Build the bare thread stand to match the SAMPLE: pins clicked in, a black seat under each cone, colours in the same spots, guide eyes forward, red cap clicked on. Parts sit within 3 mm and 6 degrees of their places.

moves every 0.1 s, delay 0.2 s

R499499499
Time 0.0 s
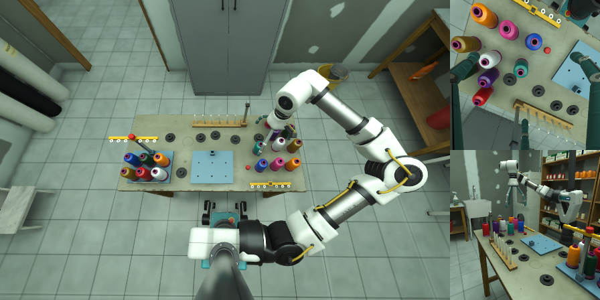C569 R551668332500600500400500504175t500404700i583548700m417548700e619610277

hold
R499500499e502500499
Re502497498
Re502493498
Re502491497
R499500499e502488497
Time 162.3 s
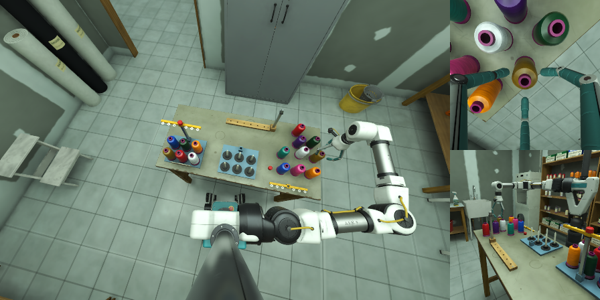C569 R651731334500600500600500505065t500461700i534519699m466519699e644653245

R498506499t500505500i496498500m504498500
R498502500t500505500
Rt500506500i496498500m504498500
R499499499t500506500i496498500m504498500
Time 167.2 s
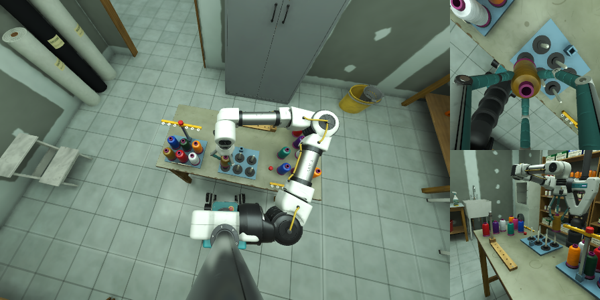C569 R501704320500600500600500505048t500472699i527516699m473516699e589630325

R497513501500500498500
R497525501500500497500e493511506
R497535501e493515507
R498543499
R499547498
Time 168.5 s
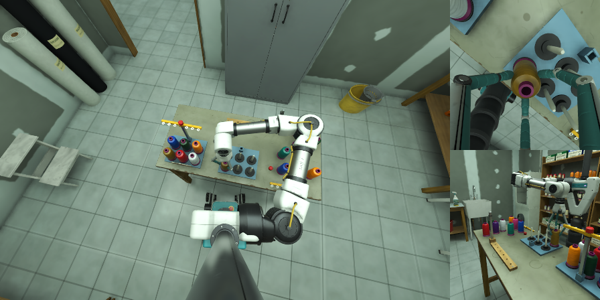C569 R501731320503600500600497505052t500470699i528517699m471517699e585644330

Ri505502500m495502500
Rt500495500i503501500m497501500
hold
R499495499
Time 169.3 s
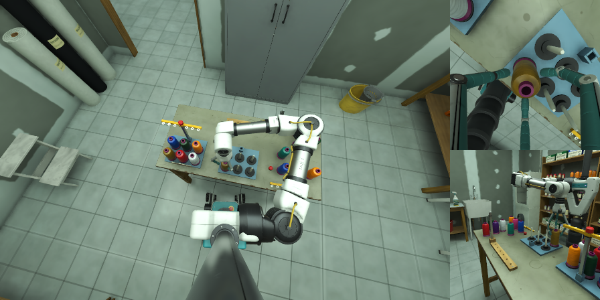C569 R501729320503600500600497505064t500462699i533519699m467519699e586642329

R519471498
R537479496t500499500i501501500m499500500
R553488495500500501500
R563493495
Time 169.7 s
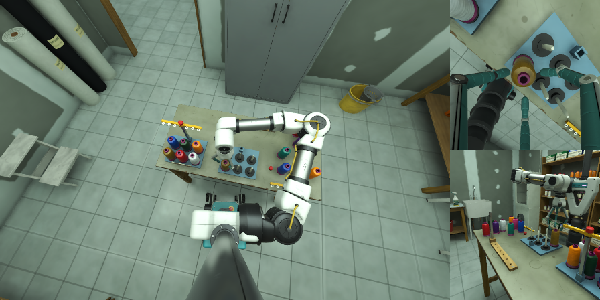C569 R505719320503600500600497505064t500462700i533519699m467519699e593636325

R568495495e573506448
R569495494e570506442
R569495494500500500500e567508434
R569496494e561512429
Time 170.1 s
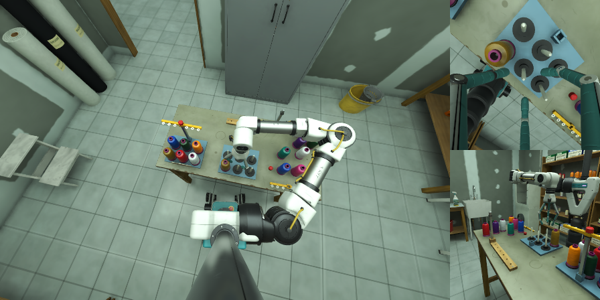C569 R526717319501600500600499505066t500461700i534520699m466519699e616638309

R569496495e555515425
R569496494499500500500e547517421
R569495495e540516419
R569495495
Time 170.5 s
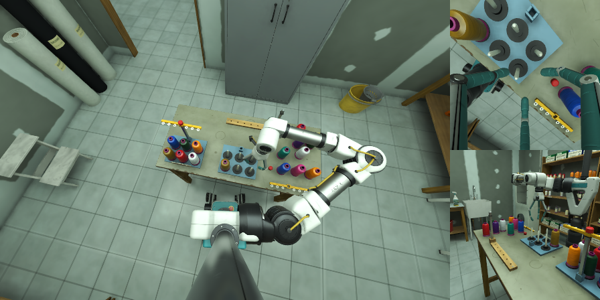C569 R552716317500600500600500505066t500461700i534520699m466519699e634643285

R569495494
R567496494
R564498495
R555504496
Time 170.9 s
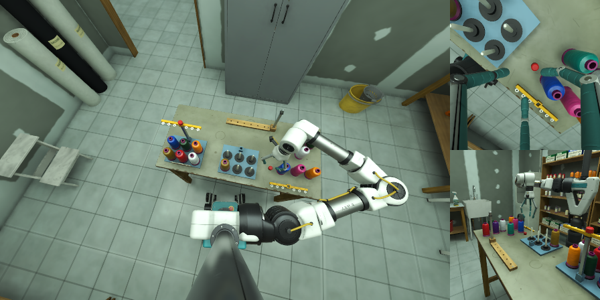C569 R576714316499600500600501505066t500461700i534520699m466519699e643648258

R541512496
R526517497
R513517498
R505512499
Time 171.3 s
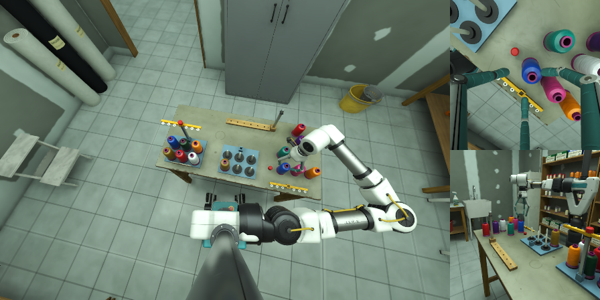C569 R591717315499600500600501505066t500461700i534520699m466519699e645652244

hold
hold
hold
hold
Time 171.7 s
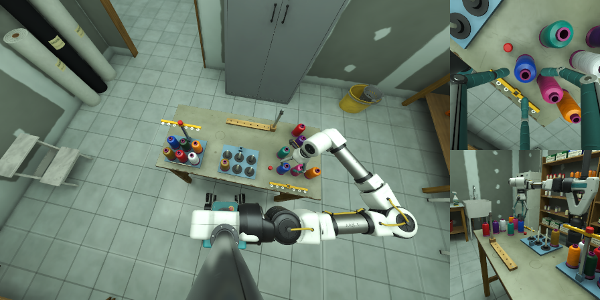C569 R593721314500600500600500505066t500461700i534520699m466519699e645652243

R498504500
R498510501
R498520501
R499526501501499500500
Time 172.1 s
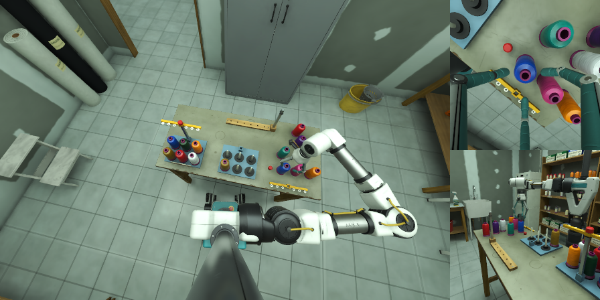C569 R593722315500600499600500505066t500461700i534520699m466519699e645653243

R499528499
R499525499
R498519499
R499512500t500503500i498499501m502499501
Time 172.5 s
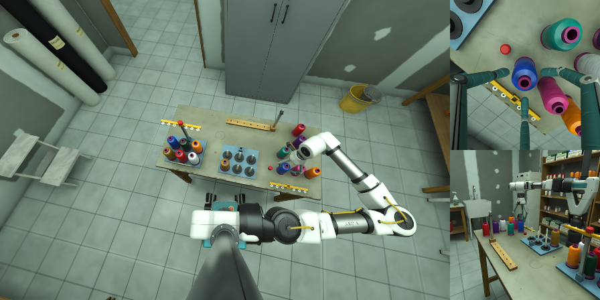C569 R593733315500600500600500506066t500461700i534520699m466519699e645653243

R499506499t500505500i496498501m504498501
R499503499t500505500m504498500
Rt500505500i495497500m505497500
Rt500505500i495497500m505497500
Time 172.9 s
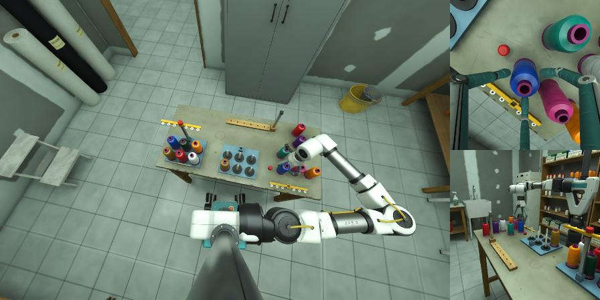C569 R593735315500600500600500506058t500465700i531518700m469518700e645654243

Rt500505500i495497500m505497500
Rt500501500i495497500m501500500
Rt500508498i490494497m510494497
Rt500516496i481489494m520488494
R499495499t500522493i473484490m529484490
R499487499
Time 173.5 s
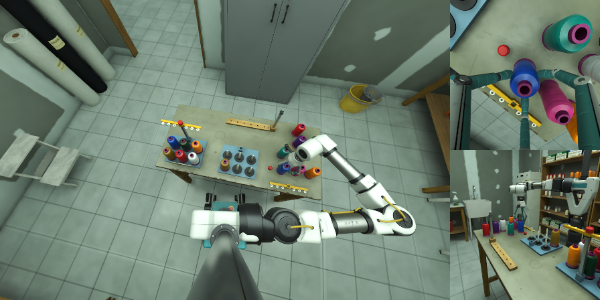C569 R593736315500600500600500506049t500470699i526515700m473515700e645654243

R497474499
R494460499t500519495i473484490m528483490
R486449500
R476444501
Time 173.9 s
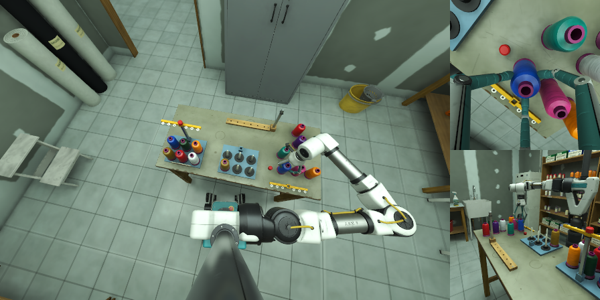C569 R593729315500600500600500506048t500471698i526516700m473516700e645653243

R462447502
R449457502
R439469503
R433479505
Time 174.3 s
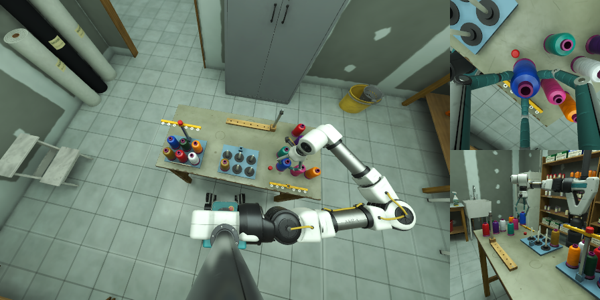C569 R582712316500600501600500506048t500471698i526516699m473515700e644650254

R431485507
R430488510
R430488512e466466564
R431488515e459463562
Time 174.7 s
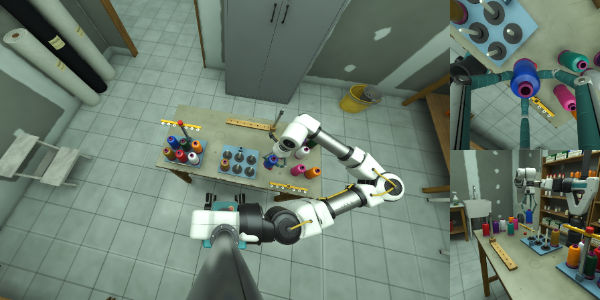C569 R560706319501600500600499506048t500471698i526516699m473515700e637645279

R433487518e456465557
R434488520
R435488524
R436488526
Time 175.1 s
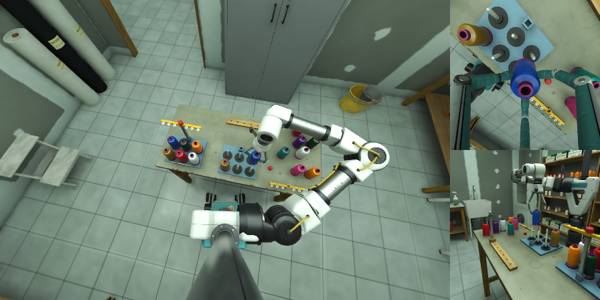C569 R537702325501600500600499506048t500471698i526516699m473515700e621633301

R438490527i473485490m529485490
R441493527e450491535
R449500524e455495528
R459507520
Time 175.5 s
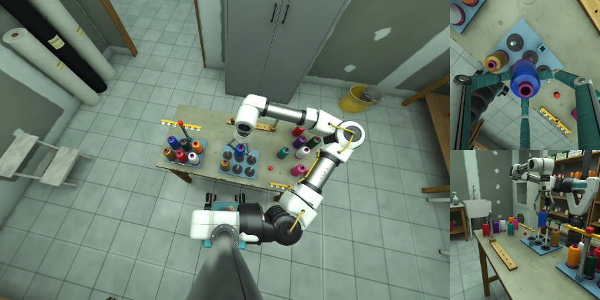C569 R517699334501600500600499506048t500471698i526516699m473516700e603629317

R472512513
R485512507
R493509502
hold
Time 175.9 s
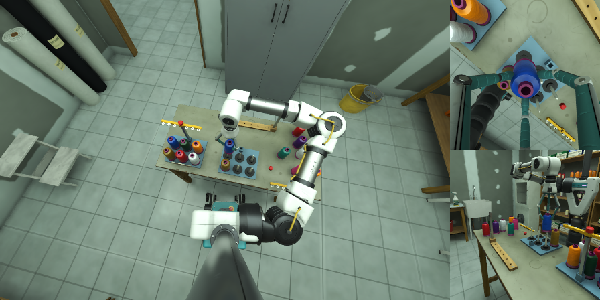C569 R506702340501600500600499506048t500471698i526516699m473516700e593629323

hold
R499500499
hold
hold
R498505499500500499500t500518496i472485490m529484490
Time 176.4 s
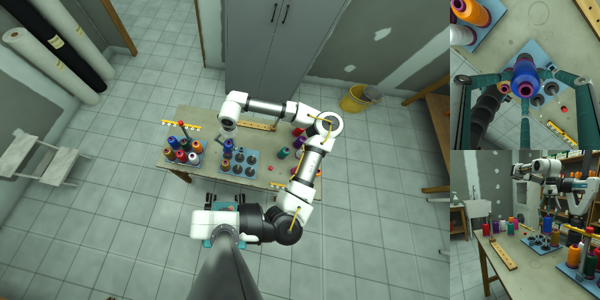C569 R506704340500600500600500506048t500471698i526516699m473516700e592630324

R498513499500500498500
R497526499
R498537499499500498500
R499544499
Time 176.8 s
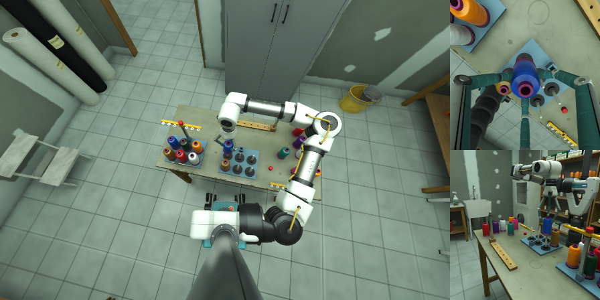C569 R505708340502600500600498506048t500471699i526516699m473516700e591631325

R499546499e498522505
R499542499
R499536499t500514497i479489493m522489493
R499526498t500505499i493496498m508496498
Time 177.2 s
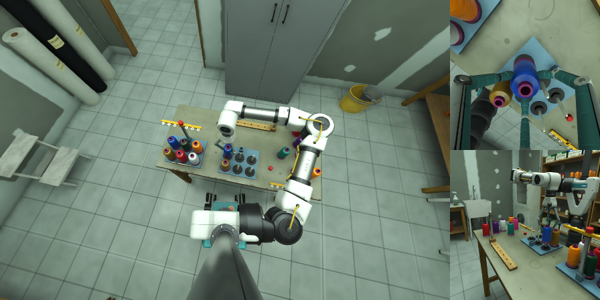C569 R505723340503600499600497506048t500471699i526516699m473516700e590639327

R499517498t500499500i501500500m499500500
Rt500499500i501501500m499500500
Rt500498500i501501500m498501500
R499500499t500498500i501501500
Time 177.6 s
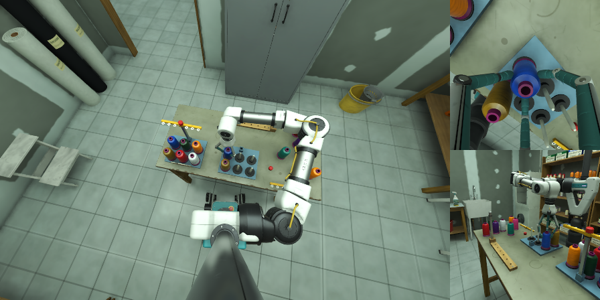C569 R505731340503600499600497506052t500469699i528517700m471517700e590643328

Rt500494500i505502500m496502500
Ri505502500m496502500
Rt500495501
hold
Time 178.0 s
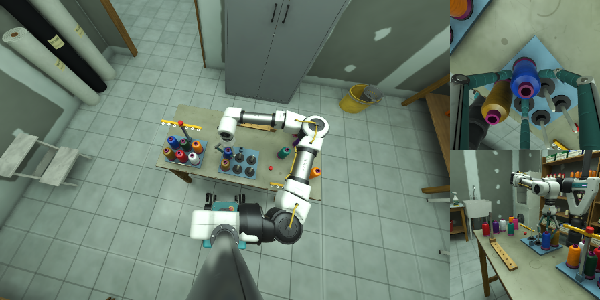C569 R505731340503600499600498506060t500464699i532519700m468519700e590643328

R499495499
R499488500
R499479500
R499471499
R504470500
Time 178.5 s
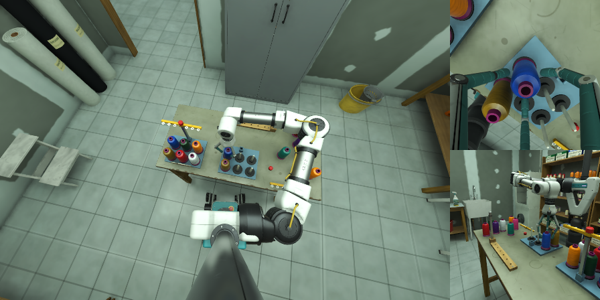C569 R505729340502600499600498506064t500462700i533520700m467519700e590641327

R513473503
R527480509t500499500i501500500m499501500
R542487514500501500500
R554492518e546499472
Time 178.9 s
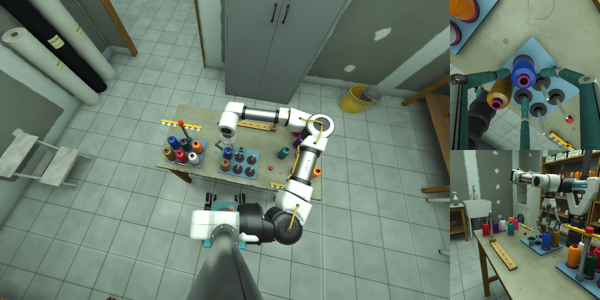C569 R508720341502600500600498506064t500462700i533520700m467519700e594637325

R560494520500500501500
R562496520
R562497520
R563497521
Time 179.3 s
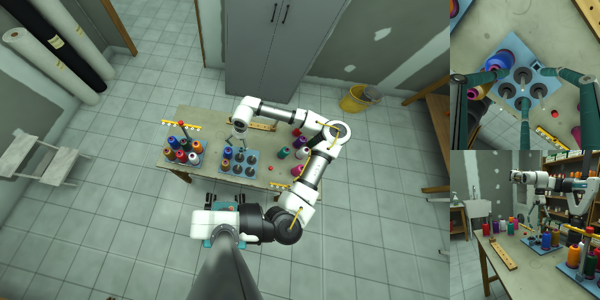C569 R526717347501600499600499506066t500461700i534520700m466520700e610638315

R563496521
R562496521501500500500e530504469
R562497520e528503468
R562497520
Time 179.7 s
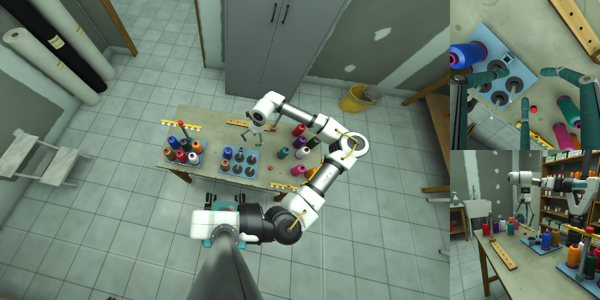C569 R548717355501600499600499506066t500461700i534520700m466520700e621640303

R563496521
R563496521
R563496521
R563497521500500500500
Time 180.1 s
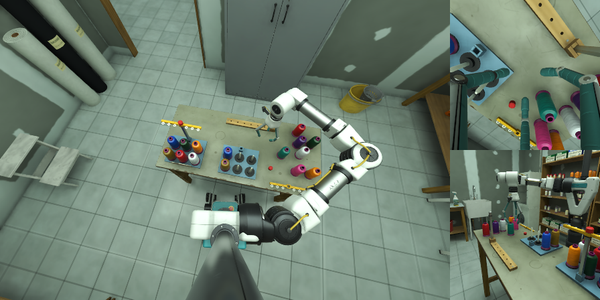C569 R569716362500600500600500506066t500461700i534520700m466520700e628642294

R562496520
R562496520e507501489
R562496520e504498493
R562496521e501500497
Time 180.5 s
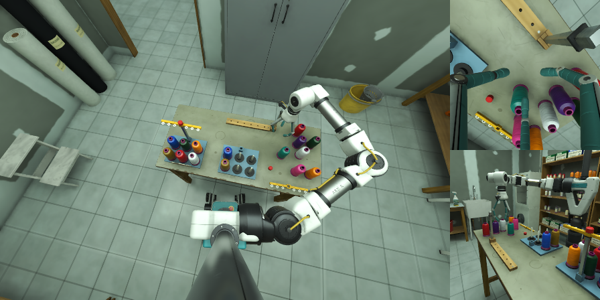C569 R591715369499600499600501506066t500461700i534520700m466520700e631643290

R562496521e499502501
R560498520e497503505
R556500519
R547506515
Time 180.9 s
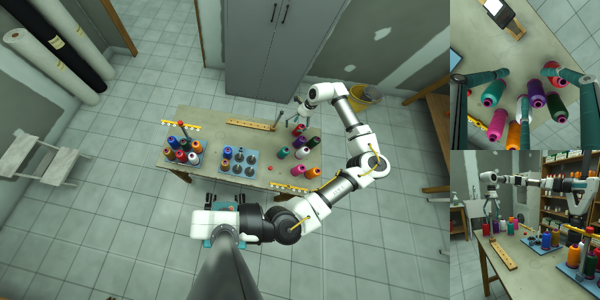C569 R612714376499600499600501506066t500461700i534520700m466520700e631643289

R535513511
R523516506
R512514503
R504510501
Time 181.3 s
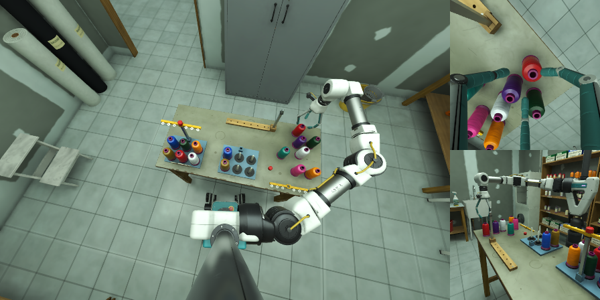C569 R629718382499600499600501506066t500461700i534520700m466520700e629645292

hold
hold
hold
hold
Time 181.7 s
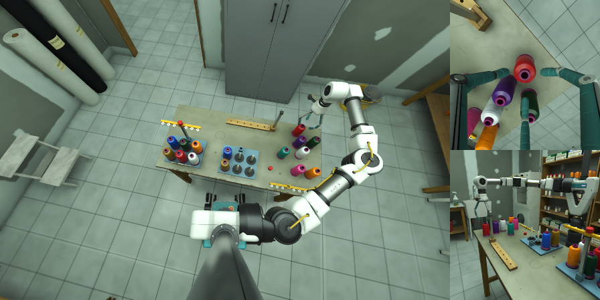C569 R630721382500600499600500506066t500461700i534520700m466520700e629646293

R498504499
R497510499
R497519499
R497525499
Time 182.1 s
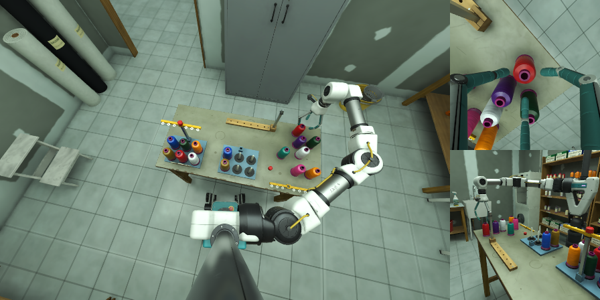C569 R630722382500600500600500506066t500461700i534520700m466520700e629646293

R498527500
R499525499
R499518499
R499512498t500503500i498499500m502498500
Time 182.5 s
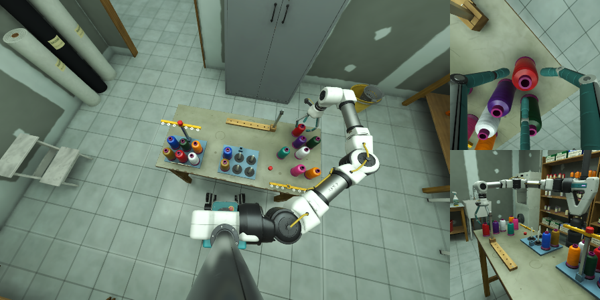C569 R630732383500600499600500506066t500461700i534520700m466520700e629650293

R499506499t500505500i496497500m504497500
Rt500505500m504497500
R499500499t500505500i496497500m505497500
Rt500505500i495498500m505498500
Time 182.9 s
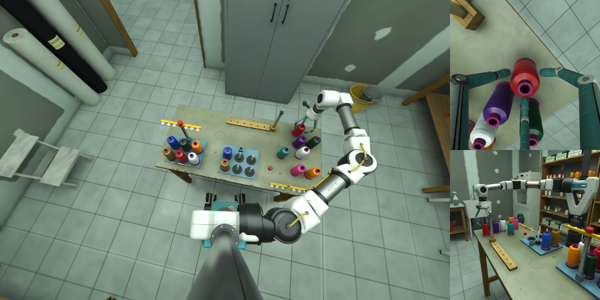C569 R630735383500600500600500506058t500465700i531517700m469518700e629651293

Rt500506500i495498500m505497500
Rt500501500i495498500m501500500
Rt500505498i494496498m507496498
Rt500513496i484490495m517490495
R499495499t500521494i475485491m527485491
R498488499t500522494i473485491m528484491
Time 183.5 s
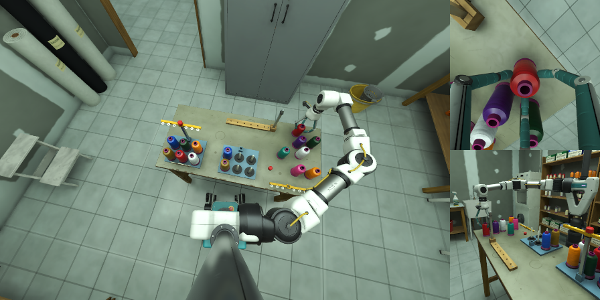C569 R630735383500600500600500506050t500469699i527515700m472516700e629651293

R495476498m527484491
R490464495t500520495
R479456490
R466456485e505484490
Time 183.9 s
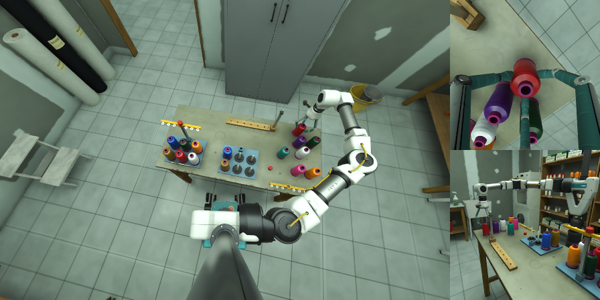C569 R629731382500600500600500506048t500471698i527515699m473516699e629649292

R454462480e506486487
R445471476e505487490
R440479473500500500500
R439483472
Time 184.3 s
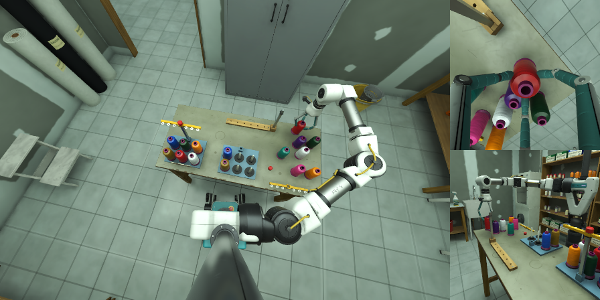C569 R618718378500600500600500506048t500471698i526515699m473516699e631644288

R439486471
R439487470
R439487469
R440487467
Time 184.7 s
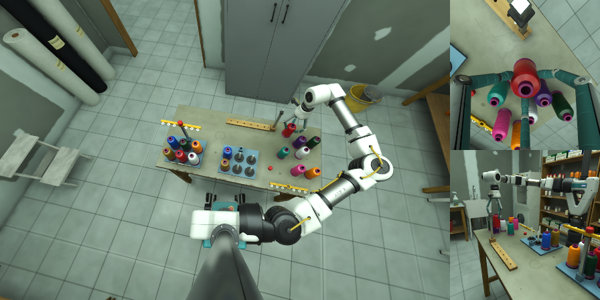C569 R597713369501600501600499506048t500471698i526515699m473516699e632642287

R441487466
R441487465
R442487464t500519495i472486490e493492509
R443487463e491489511
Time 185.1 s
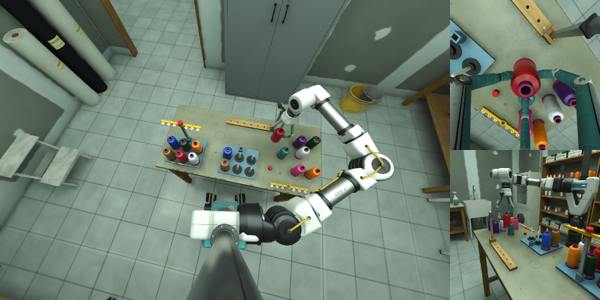C569 R577709358501600501600499506048t500471698i526515699m473516699e631640289

R444487462e489488513
R445487461
R445487459i473485491m528485490
R446488459
